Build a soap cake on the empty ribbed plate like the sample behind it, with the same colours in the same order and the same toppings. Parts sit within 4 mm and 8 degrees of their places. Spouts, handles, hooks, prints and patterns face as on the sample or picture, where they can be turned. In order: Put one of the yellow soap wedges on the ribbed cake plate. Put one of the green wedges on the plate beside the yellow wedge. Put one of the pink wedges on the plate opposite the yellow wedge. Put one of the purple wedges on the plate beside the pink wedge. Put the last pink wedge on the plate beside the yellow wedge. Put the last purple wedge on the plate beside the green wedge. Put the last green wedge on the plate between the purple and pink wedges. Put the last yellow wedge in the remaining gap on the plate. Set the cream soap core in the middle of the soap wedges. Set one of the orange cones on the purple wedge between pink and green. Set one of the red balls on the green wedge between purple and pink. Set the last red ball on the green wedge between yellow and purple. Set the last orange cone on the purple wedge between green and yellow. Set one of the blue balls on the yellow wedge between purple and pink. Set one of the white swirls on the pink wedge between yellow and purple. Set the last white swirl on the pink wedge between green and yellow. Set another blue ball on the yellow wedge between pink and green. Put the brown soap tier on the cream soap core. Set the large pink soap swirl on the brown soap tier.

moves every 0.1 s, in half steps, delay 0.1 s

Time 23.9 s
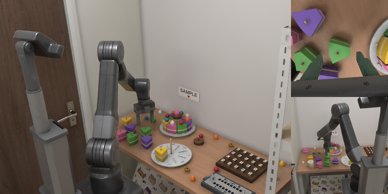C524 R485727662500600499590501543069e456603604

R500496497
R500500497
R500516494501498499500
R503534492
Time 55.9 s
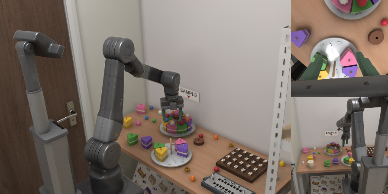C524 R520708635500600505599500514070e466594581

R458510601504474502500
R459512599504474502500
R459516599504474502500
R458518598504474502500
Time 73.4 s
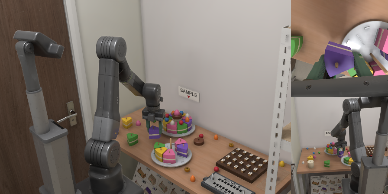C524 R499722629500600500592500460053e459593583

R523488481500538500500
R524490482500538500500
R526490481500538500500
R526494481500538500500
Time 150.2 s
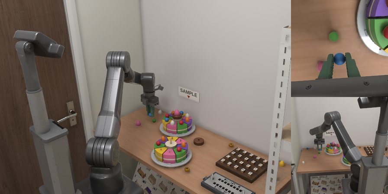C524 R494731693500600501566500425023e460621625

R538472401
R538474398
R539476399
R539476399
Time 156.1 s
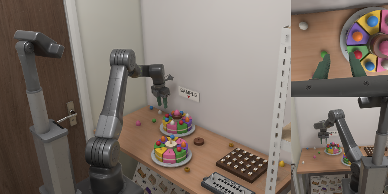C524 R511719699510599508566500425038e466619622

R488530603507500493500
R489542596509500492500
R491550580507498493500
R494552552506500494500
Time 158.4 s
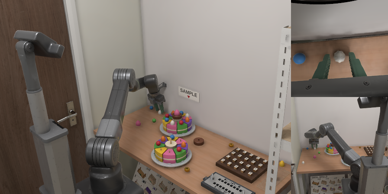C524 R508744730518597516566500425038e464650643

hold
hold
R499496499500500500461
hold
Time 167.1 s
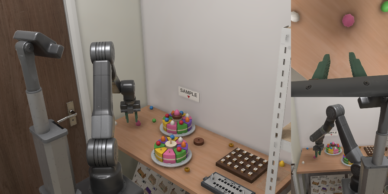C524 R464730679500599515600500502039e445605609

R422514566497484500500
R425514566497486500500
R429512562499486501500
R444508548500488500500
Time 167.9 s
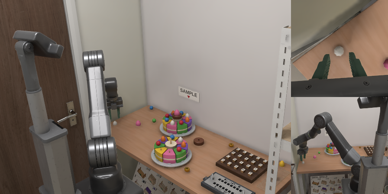C524 R438736702498599511598500520039e432618623

R501498499
R501500499
R500512500
R497526500
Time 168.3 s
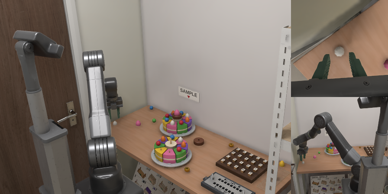C524 R438736702498599512598500520039e432618623

R497538500
R499540499
R501532499
R500520497
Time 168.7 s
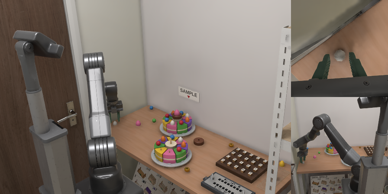C524 R437743702498599512598500520039e432622627

R500508497
hold
hold
R500498497500500500461
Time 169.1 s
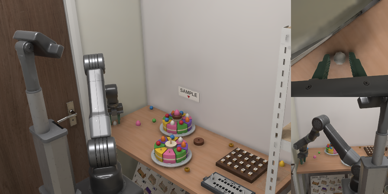C524 R437746702498599512598500520039e431624628

hold
hold
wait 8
R502498496
hold
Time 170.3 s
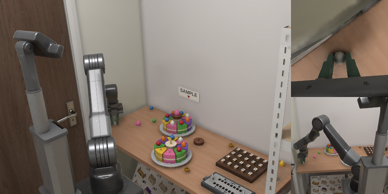C524 R437746702498599512598500520023e431624628

hold
hold
R504478493500502500500
R512458480500506500500
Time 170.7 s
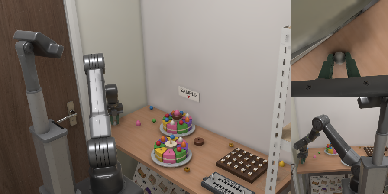C524 R437746702498599512598500520023e431624628

R529450458500512500500
R545454435500518500500
R556458419500522500500
R562464414500522500500
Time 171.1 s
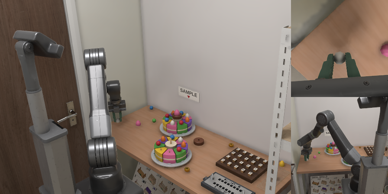C524 R445736692499599512600500509023e435615620

R562470414500522500500
R563474412499522499500
R563476410499522499500
R563476410500522500500
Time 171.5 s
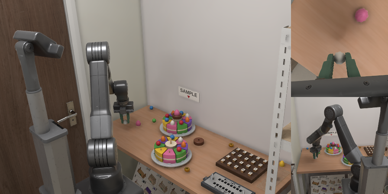C524 R458730674501599512600500493023e441604607

R564478411500524500500
R564480411499524499500
R564482411499522499500
R563482410500522500500
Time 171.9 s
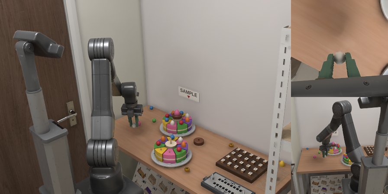C524 R472726655503599512597500476023e447597594

R563484410500522500500
R563486410499522499500
R564488411499522499500
R566488410499522499500
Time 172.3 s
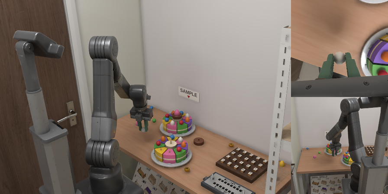C524 R485722635505599512592500460023e451592582

R566488410500522500500
R566490410500524500500
R564492411499524499500
R563494410499522499500
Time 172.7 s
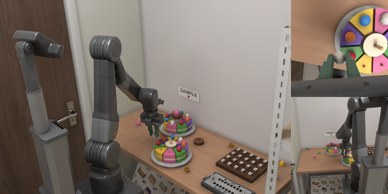C524 R499720616506599511584501445023e455589571

R562496414499520499500
R559498419499520499500
R548500435499518499500
R535500453499512499500
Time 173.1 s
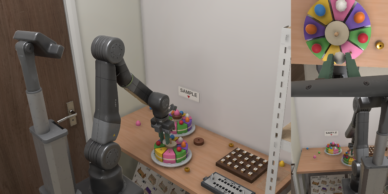C524 R511720598508599510574501433023e458588564

R519500476
hold
hold
hold
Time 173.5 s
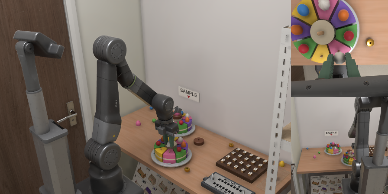C524 R515720594509599509572500430023e460588563

R500500500
hold
R500500500
R500502503
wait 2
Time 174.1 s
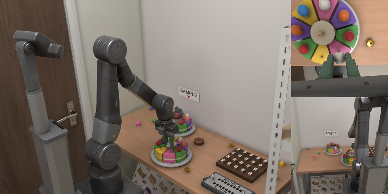C524 R515720594509599509572500430023e460588563

hold
R500514500
R499530501
R499536501
R497530500
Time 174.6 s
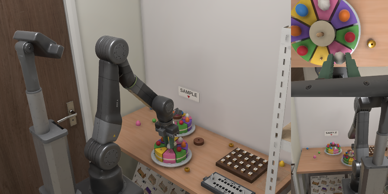C524 R515723595509599509572500430023e463589566

R499524499
R499518499
R499516499
R500516500
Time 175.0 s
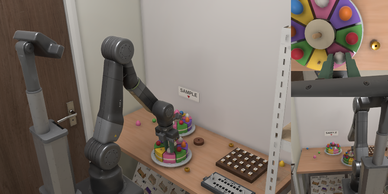C524 R515729595509599509572500431023e467591570

R500512500
hold
hold
R500504500
R500502500499502501510
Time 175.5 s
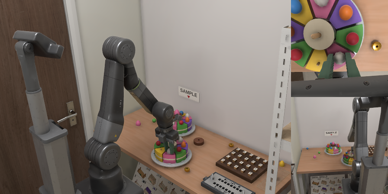C524 R515730595509599509572500431023e468591571

hold
hold
hold
hold
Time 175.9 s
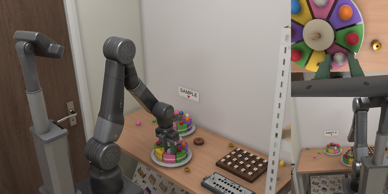C524 R515730595509599508571500430033e468592572

hold
hold
hold
R499498499
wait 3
R497476500
R497452506501498499505
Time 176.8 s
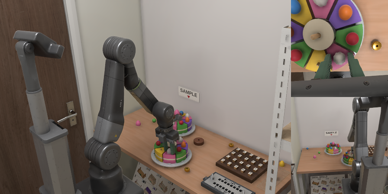C524 R515730595509599508571500430033e468591571

R495438530503496497500
R491440558503496497500
R489452585503496497500
R486468602504494499500
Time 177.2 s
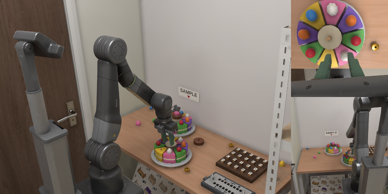C524 R514719601510599510573500431033e459588565

R485482609504494499500
R483490610503494497500
R484494611503494497500
R484498611506494497500
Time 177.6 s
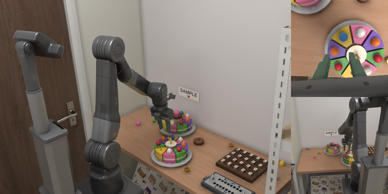C524 R511714624511599512575500434038e458590572

R484502611506494497500
R483506610506494497500
R483508610506494497500
R485508609506494497500
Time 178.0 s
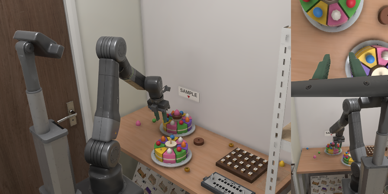C524 R508714648513598515578500438038e459594585

R485510609504494499500
R485512609504494499500
R485514609506496497500
R485514609506496497500
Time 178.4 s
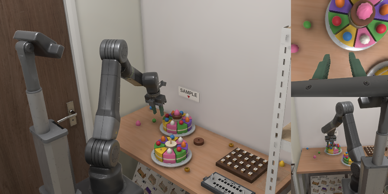C524 R504717672513597518581500441038e460601600

R485516606506494497500
R485516606506494497500
R485516606506494497500
R485518609506494497500
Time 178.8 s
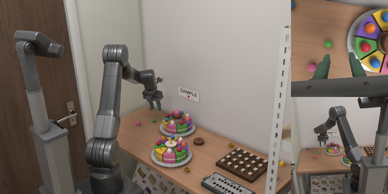C524 R501720695515596522583500444038e459611614

R486520607506494497500
R485522606506494497500
R485522606506494497500
R483524604506494497500
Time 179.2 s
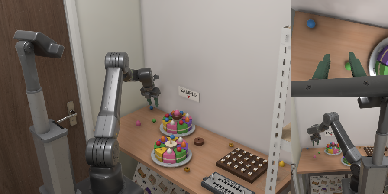C524 R498725719516595525585500448038e458625629

R485528600
R488528592504496499500
R491528572504494499500
R493522548504496499500
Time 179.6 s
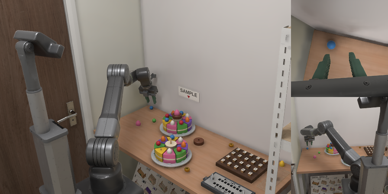C524 R495731741516595528587500451038e457645642

R497512523
hold
R500498497501500499500
hold
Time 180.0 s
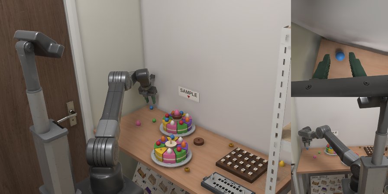C524 R494735748516594530588500452038e457654646

hold
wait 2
R502496496
hold
hold
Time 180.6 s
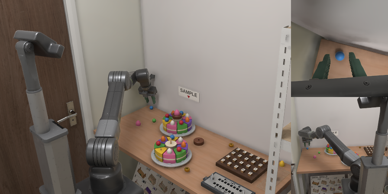C524 R494735748516594530588500452038e456653646

hold
R499512496
R499526496
R497536497
R499536499
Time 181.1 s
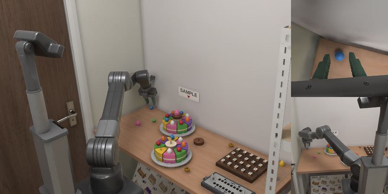C524 R494738747516594530588500452038e457654646

R500530497
R500522497
hold
R500500497
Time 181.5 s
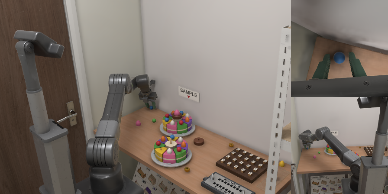C524 R494745748516594530588500452038e457658647

R500496497500500500461
hold
hold
hold
hold
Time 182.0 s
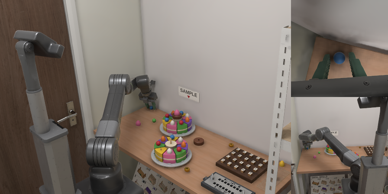C524 R494745748516594530588500452038e457658648

hold
hold
hold
R500478489500496500500
R502460473500494500500
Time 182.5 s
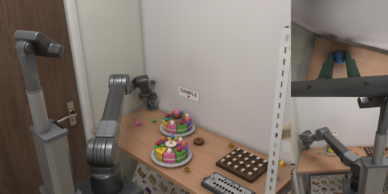C524 R494745747516594530588500452023e457658648

R504450444501490501500
R506456414500486500500
R507460397500482500500
R507468391500482500500
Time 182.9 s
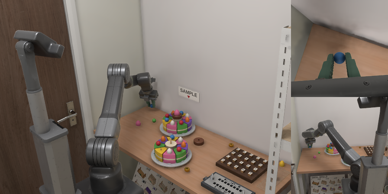C524 R495736734514594532592500460023e458641640

R508472390499482501500
R508474390499482501500
R508476390500482500500
R507478388499482499500
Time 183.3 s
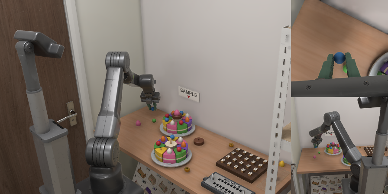C524 R497730711509594534596501473023e460622626

R507478388497480500500
R507478388499480501500
R510480388500482500500
R508482387500482500500
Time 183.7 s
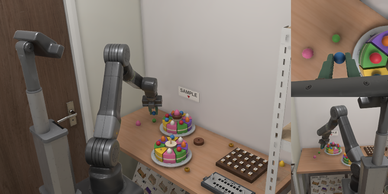C524 R498726688504594535599500487023e461609611

R507482388499482501500
R507482388497482500500
R508484387499482499500
R508484387500482500500
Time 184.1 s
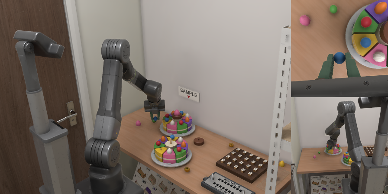C524 R500722664500594535600500501023e462599596

R508484387499482501500
R510486388499480501500
R508488390500480500500
R507490388499482499500
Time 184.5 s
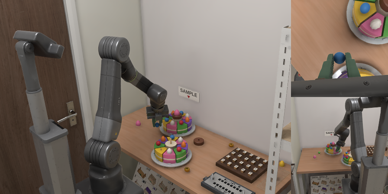C524 R502719640495594535599500515023e462593580

R508490387499482499500
R508492387497482500500
R510496391499482501500
R508500398500482500500
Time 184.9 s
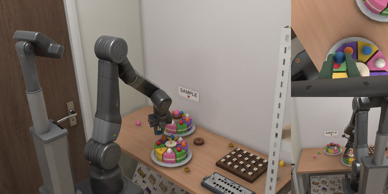C524 R503718616490594533596500528023e461589567

R506506420500486500500
R504510444497490500500
R504508472
hold
